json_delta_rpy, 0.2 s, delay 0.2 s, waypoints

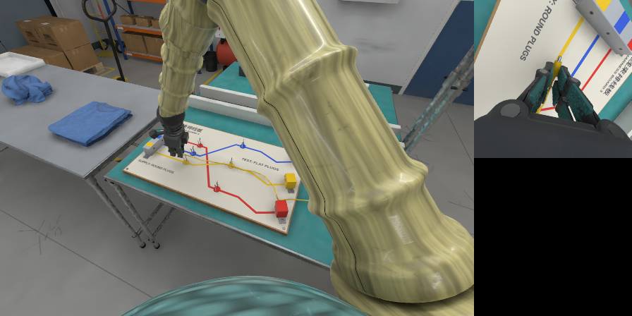R 782 130 71, 27 12 -96, 93 -28 22, 10. Camera 130 -13 661, 69 -11 -71, -16 -99 0

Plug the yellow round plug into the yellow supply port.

{"arm": {"position": {"x": 5.7, "y": 21.3, "z": -14.2}, "rotation": {"roll": -0.3, "pitch": 0.8, "yaw": 0.1}, "grip": 0.00}}
